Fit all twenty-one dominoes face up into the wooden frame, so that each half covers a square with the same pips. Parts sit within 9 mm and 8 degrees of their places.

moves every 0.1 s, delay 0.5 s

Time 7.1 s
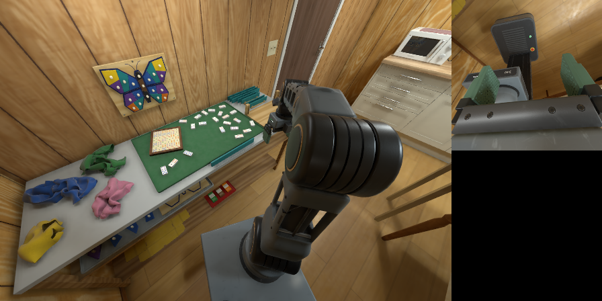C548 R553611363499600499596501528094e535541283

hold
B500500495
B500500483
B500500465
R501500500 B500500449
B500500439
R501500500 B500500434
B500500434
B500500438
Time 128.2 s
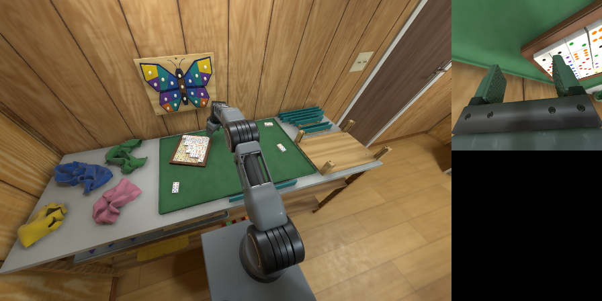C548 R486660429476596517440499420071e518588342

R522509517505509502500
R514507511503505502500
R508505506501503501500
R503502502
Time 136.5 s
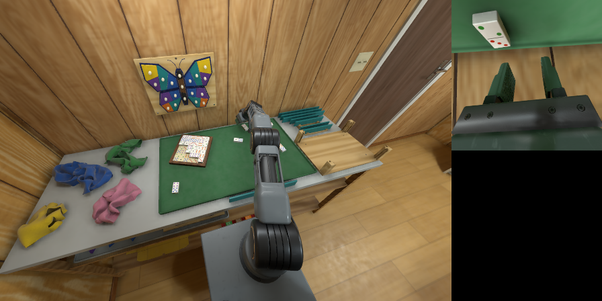C548 R526661456472581551412499453042e536600347

hold
hold
R500506500500501500496
R501512500
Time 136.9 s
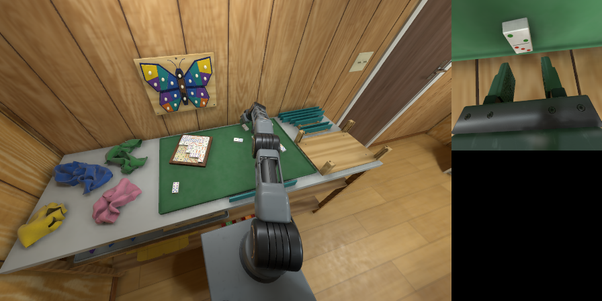C548 R532665459475581552409499458042e539610349

R500513500
R500510500
R500507500
R500504500500500500482
hold
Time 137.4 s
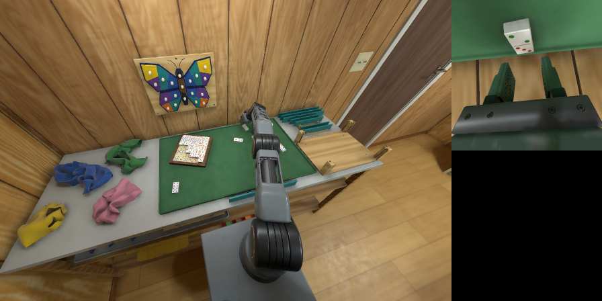C548 R532667459475581553409499459041e539611349

R500500500
hold
R500499500
R500492500
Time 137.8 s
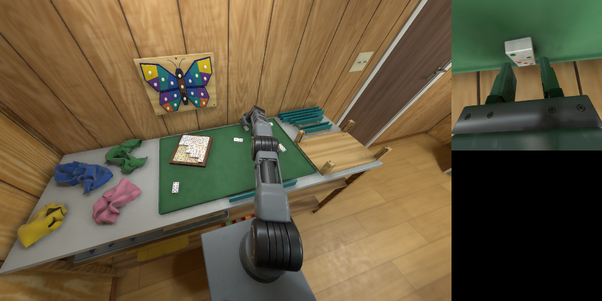C548 R533671459475581553409499459033e539613349

R500483499500499500490
R501478492500497500500
R501477484500493500500
R502478473500487500500
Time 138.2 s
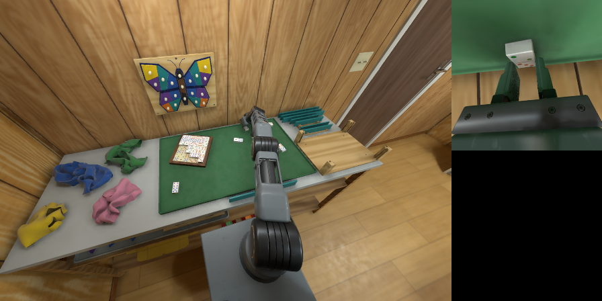C548 R532671459475581553409499459027e539613349

R503483463500482500500
R504491453500478500500
R504498447499475500500
R503502444499473500500
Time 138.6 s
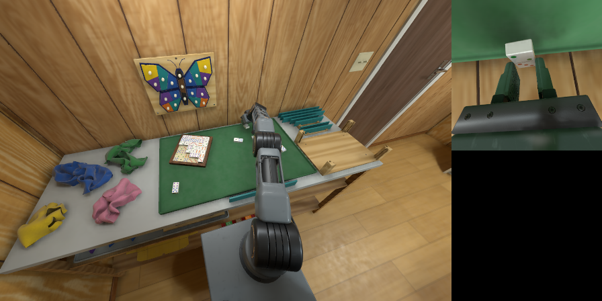C548 R533662455473581552411499454027e539601347

R504504445499473500500
R504506449499475500500
R503509455499478501500
R502511464499483500500
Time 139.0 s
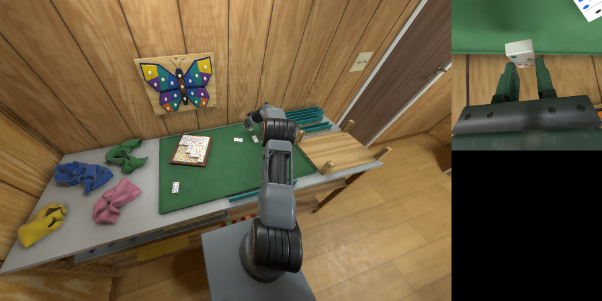C548 R534657436458581541430500429027e543581339

R502512474499487500500
R502511484500491500500
R501508491500495500500
R500504496
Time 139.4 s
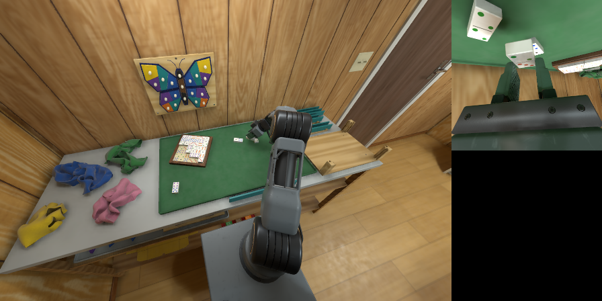C548 R536660414446581524460500409027e547572333

hold
hold
hold
R499506500
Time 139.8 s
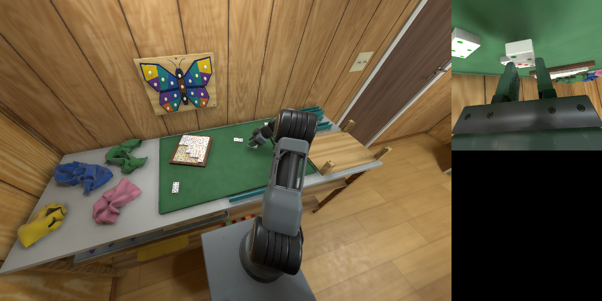C548 R537664406443581516473500404027e548572332

R499512500
R500513500
R500510500
R500506500
R500503500
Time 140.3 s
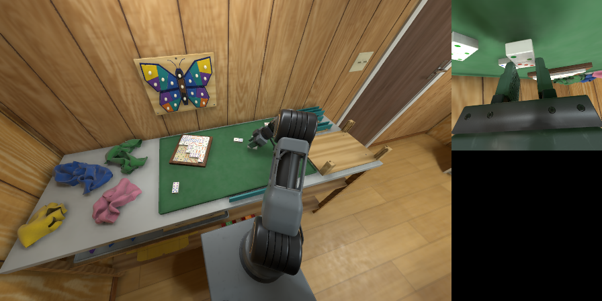C548 R537665406443581516473500404027e548572332

R500502500
R500501500500500500511
hold
hold
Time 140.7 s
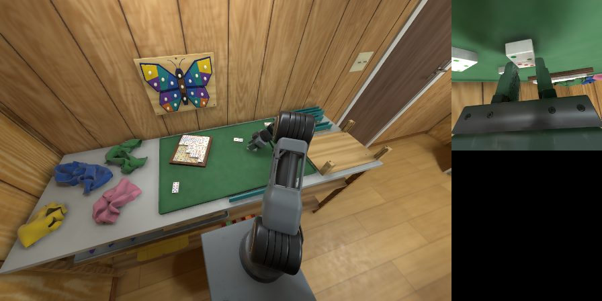C548 R536670406443581515473499404027e549575334

hold
hold
hold
R500499500
R500495500
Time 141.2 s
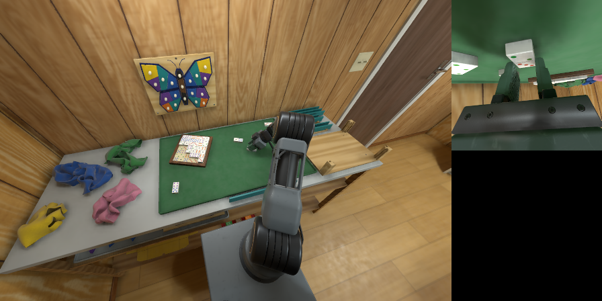C548 R536670406443581516473499404027e549575334

R501489500500500499504
R502483500498500494500
R503481499496500488500
R506489498494500479500
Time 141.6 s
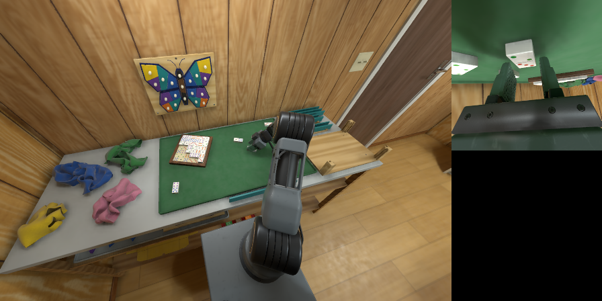C548 R536670406443581516473499404038e549575334

R509500497492500471500
R509506498491500467500
R509508498491500466500
R509505499493500471500
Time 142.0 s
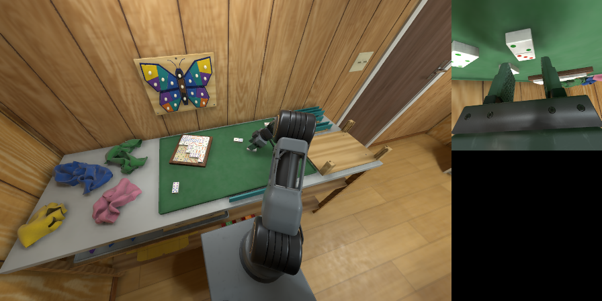C548 R537665405449585514473499404042e546571331

R507502499494500478500
R505502499496500486500
R502502499498500492500
R501501499499500496500
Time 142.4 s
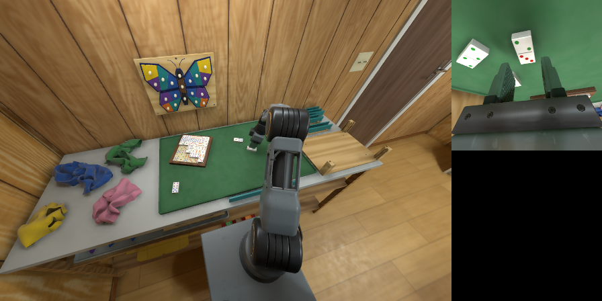C548 R540664404482598504473499404042e540569331

hold
hold
R500507500500500500496
R499513499
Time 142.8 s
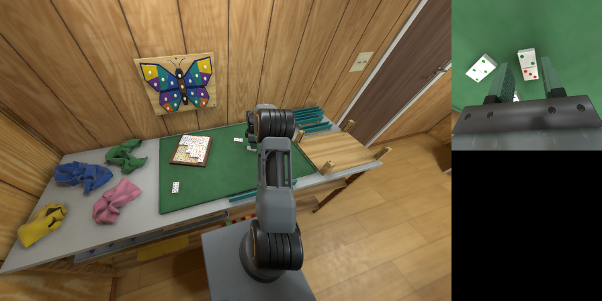C548 R543666404518598495473500404042e533572334

R499514500
R500510500
R500506500
R500504500500500500482
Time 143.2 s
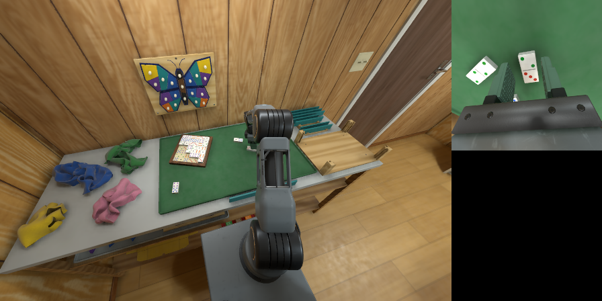C548 R543666404520598494473500404042e533572335

hold
hold
hold
R500499500
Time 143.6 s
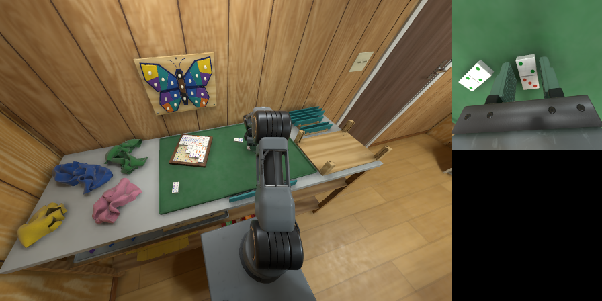C548 R543672404520598494473500404038e533575336

R500492500
R499484500500499500490
R493478500500494500500
R485476500500487500500
R474476500500478500500
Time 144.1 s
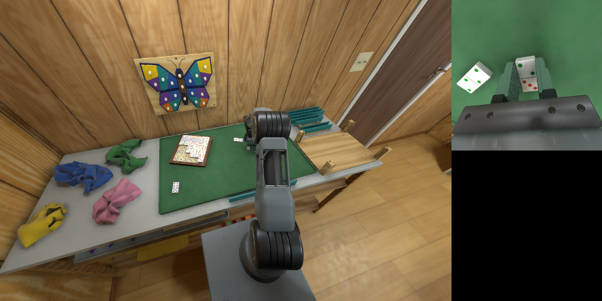C548 R543672404520598494473500404027e533575336

R465479500500470500500
R455488500499462500500
R449496500499457500500
R447500500500455500500
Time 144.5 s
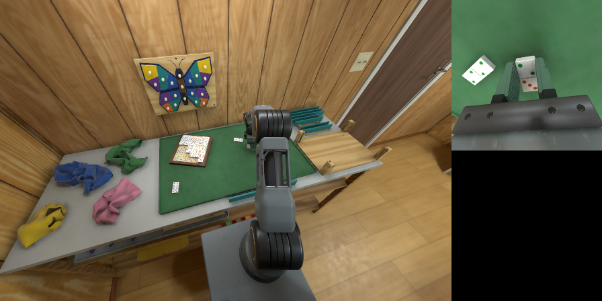C548 R541665404520598496480500402027e531570333

R446500501500454501500
R446500501500454501500
R446500501500454501500
R446500500500454500500
